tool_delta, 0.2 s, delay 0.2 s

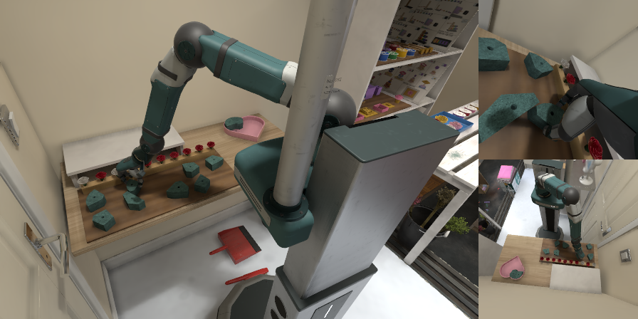R -360 689 711, 2 100 7, -97 0 22, 27, tips 15 17 124, 15 74 126, 6 44 70. Base. Camera 734, 3 61 79, 100 -6 0

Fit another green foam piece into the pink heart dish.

R497498501499519529496t500502500i500496500m500500500
